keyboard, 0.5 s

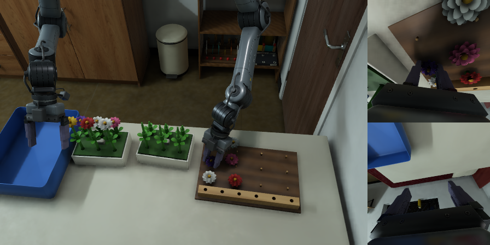R -445 746 574, -7 82 -57, 99 0 -12, 94. L 54 995 660, -21 94 -26, 77 0 -63, 38. Base. Camera 1787, -4 76 65, 100 5 0

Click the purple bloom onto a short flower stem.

L> a9 r67 w15 x3
